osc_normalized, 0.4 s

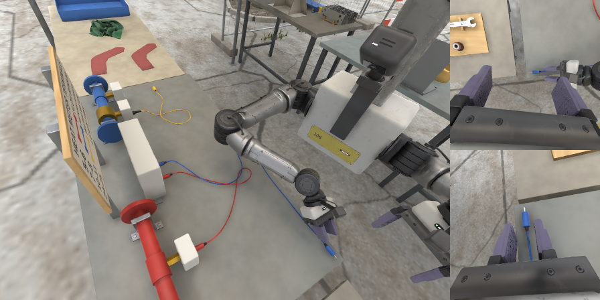R 411 170 58, 20 78 -59, 97 -25 0, 29. L 479 256 288, 37 -17 -91, -49 -87 -3, 94. Base. Camera 847 81 710, -50 -42 -76, -72 69 8

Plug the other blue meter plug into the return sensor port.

[0.042, 0.167, -0.135, -0.001, 0.002, 0.016, 0.37, 0.000, 0.000, 0.000, 0.000, 0.000, 0.000, -1.00, 0.000, 0.000, 0.000]
